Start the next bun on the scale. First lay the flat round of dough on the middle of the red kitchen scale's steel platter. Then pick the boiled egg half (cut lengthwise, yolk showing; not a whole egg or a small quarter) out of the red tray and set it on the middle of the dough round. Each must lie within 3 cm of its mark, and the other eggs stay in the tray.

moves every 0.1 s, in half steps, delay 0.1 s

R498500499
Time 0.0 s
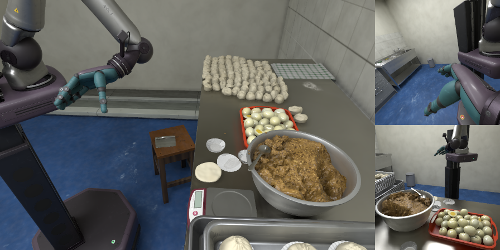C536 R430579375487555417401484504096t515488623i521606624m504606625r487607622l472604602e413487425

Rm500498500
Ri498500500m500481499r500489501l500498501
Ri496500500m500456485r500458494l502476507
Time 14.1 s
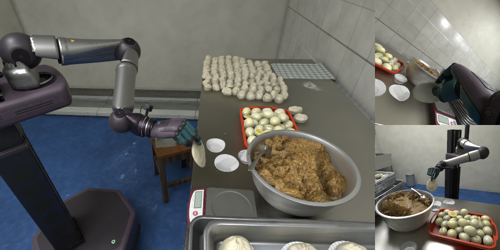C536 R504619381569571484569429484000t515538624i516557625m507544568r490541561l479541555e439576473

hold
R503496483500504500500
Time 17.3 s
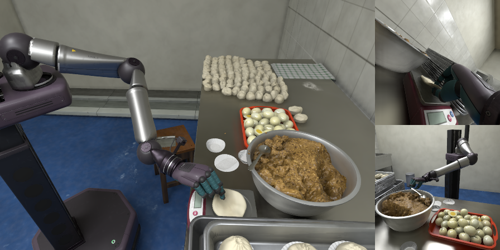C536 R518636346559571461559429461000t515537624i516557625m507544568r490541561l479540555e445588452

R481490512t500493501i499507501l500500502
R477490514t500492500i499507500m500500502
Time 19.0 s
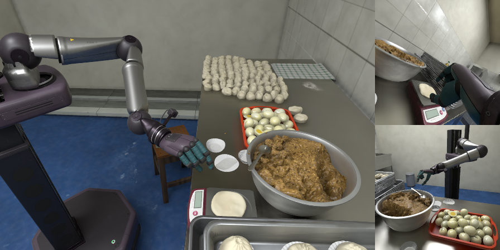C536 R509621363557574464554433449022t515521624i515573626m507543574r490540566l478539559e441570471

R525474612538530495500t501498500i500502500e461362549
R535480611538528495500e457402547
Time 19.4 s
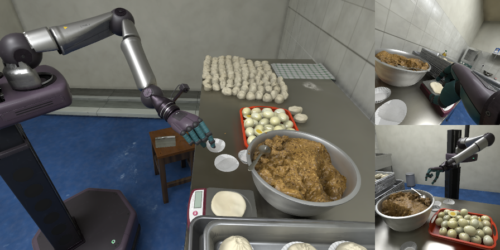C536 R513617381555579471541445427025t515519624i515575626m507543574r490540566l478539559e435549481

R570498597538530495500
R576502594540530496500t500499500
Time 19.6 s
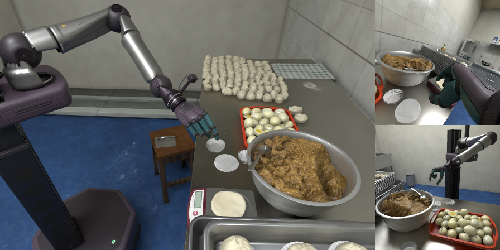C536 R518616390554581476533453418026t515518624i515575626m507543574r490540566l478539559e431549487

R578504590540528496500
R580506587538528495500
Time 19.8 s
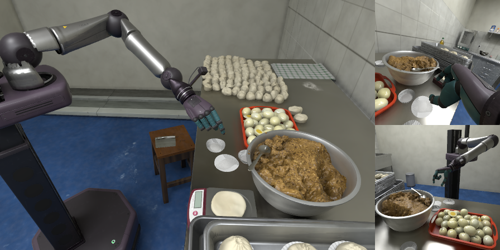C536 R525616399553582480525463411027t515518624i515576626m507543574r490540566l478539559e428556490

R578506583538528495500
R576506579535528496500
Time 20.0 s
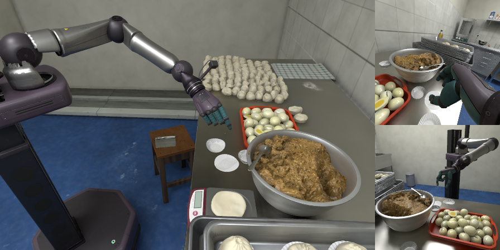C536 R532617407553584486517473405027t515518624i515576626m507543574r490540566l478539559e428561490

R572506575534526495500
R564506568528522496500
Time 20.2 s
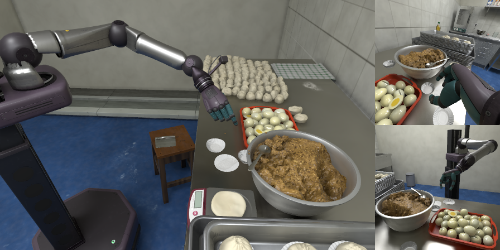C536 R539618414553584490509483402027t515518624i515576626m507543574r490540566l478539559e430564488

R555504560524518496500
R547502550517512499500
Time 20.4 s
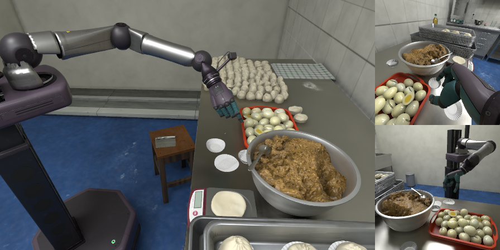C536 R545618420554584494501492400027t515518624i515576626m507543574r490540566l478539559e433565485

R539502540510508499500
R525500525
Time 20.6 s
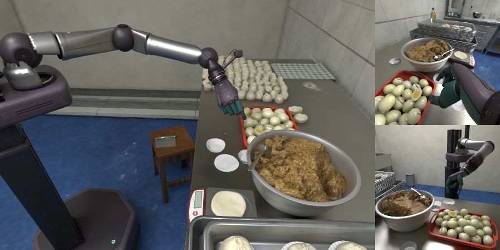C536 R549619425554584496497498400027t515518624i515576626m507543574r490540566l478539559e436566482

R510500513503500499500
hold
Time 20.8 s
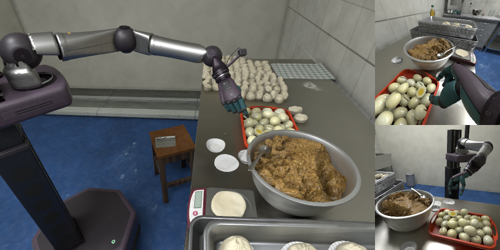C536 R552619428554584497495499400027t515518624i515576626m507543574r490540566l478539559e437567479

hold
hold
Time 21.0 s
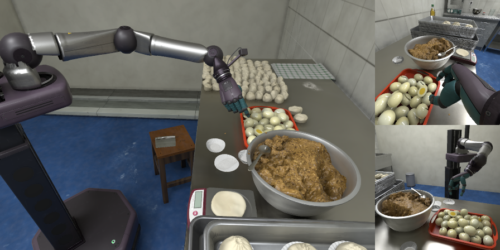C536 R552619428554584497495500400027t515518624i515576626m507543574r490540566l478539559e438566479

R498498499
R505506496504502498500t500501500
R516522489510504495500
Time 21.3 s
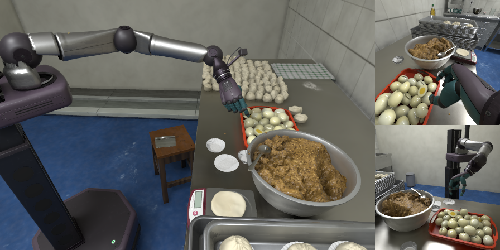C536 R552619428554584498496500400027t515518624i515576626m507543574r490540566l478539559e438566479

R529542483517508492500t500503500i500496500
R541558476526510488500t500508499i500492499m500500498r500501498l501500498
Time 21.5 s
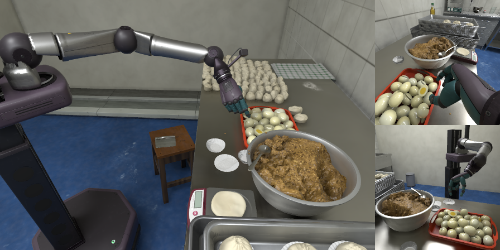C536 R553620428555583499495502400026t515518624i515576626m507543574r490540566l478539559e438567477

R545566476529512487500t500503500i500497500m499500500r499500500l501500500
R542566477529512487500t500499500i500502500r500500501l500500501
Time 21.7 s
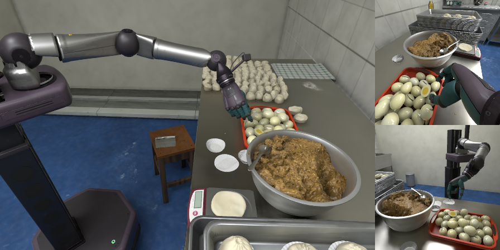C536 R557625427558582502492509401021t515521624i515572625m507543573r490540565l479539559e441569472

R537564483523508489500i500503500
R528558489m500500501
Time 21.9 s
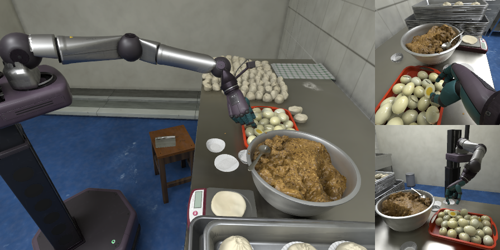C536 R561631425561579507489517402020t515522624i515572625m506543573r490540566l479539559e445571465

R520550494
R513540498
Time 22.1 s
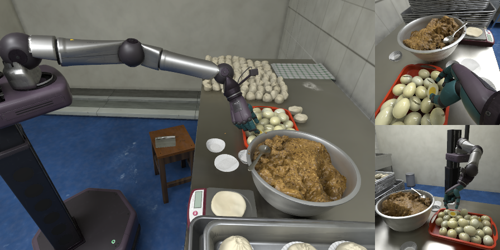C536 R564636424563577510487523404023t515520624i515573625m506543574r490540566l478539559e447574458

R507528500t500505500i500496500
R501514503
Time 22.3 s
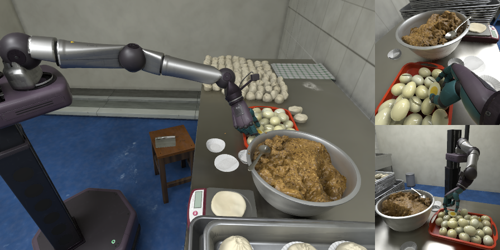C536 R566640423563577511488524404023t515520624i515573625m506543574r490540566l478539560e448577453

R498506503t500505500i500496500
R497500505500500500500t500504500i500496500
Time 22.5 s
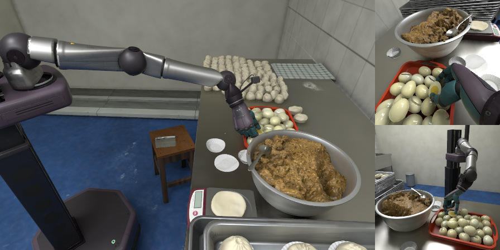C536 R566642423564576511487524404018t515524624i516571625m506543574r490540566l478539560e448578450

R497498505t500504500i500496500
R497496505t500504500i500496500
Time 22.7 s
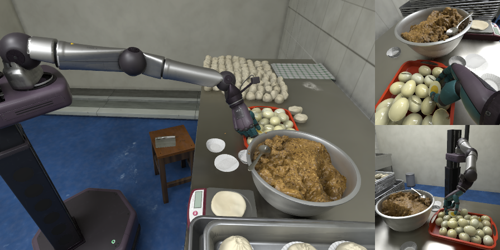C536 R566642424563576511488524404015t515526624i516569625m506543574r490540566l478539560e448578450

R497496505t499504500i499495500
R499498506t499504500
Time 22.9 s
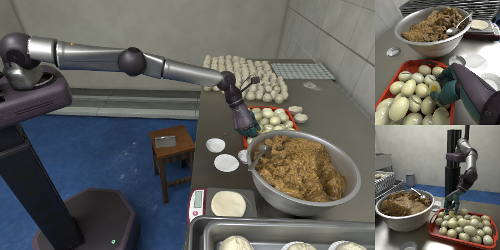C536 R566642424563577511487524404013t516528624i516568626m506543574r490540566l478539560e448578450

Rt499504500i500494500
Rt500505500i501493500
